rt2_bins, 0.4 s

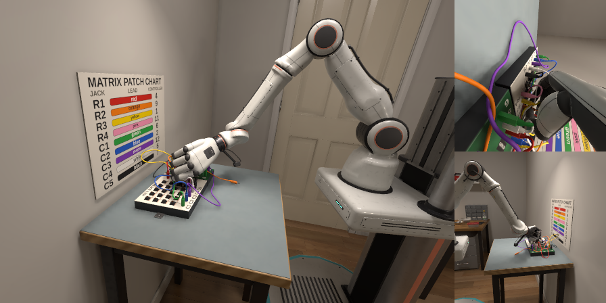R 749 -12 50, 83 -13 -54, 16 99 0, 0, tips 24 52 154, 26 77 157, 9 62 105, -14 57 93, -30 55 84. Base. Camera 557 677 413, 0 -94 -34, -100 -3 9

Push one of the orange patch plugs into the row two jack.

0 129 128 130 127 127 130 255 130 141 120 131 117 120 128 128 123 128 128 124 129 129 124 128 128 128
